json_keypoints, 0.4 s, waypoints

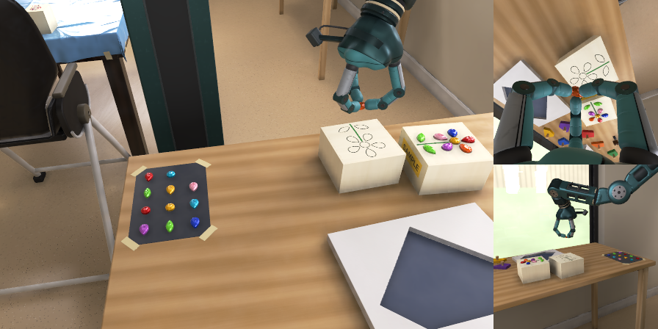R 507 266 927, 1 0 -100, -38 92 0, 13, tips 0 -16 136, 13 7 136, -12 7 136. Base. Camera 1018 -75 1299, -74 18 -64, 28 96 -5
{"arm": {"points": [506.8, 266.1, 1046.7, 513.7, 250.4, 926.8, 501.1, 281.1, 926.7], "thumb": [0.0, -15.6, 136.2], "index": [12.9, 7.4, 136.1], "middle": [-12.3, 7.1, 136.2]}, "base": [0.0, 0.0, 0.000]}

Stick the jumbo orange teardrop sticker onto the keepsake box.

{"arm": {"points": [506.5, 265.8, 1010.6, 510.8, 256.4, 890.7, 503.4, 274.9, 890.6], "thumb": [0.0, -13.0, 134.5], "index": [9.9, 4.4, 133.1], "middle": [-9.8, 4.1, 134.1]}, "base": [1.0, 0.0, 0.001]}
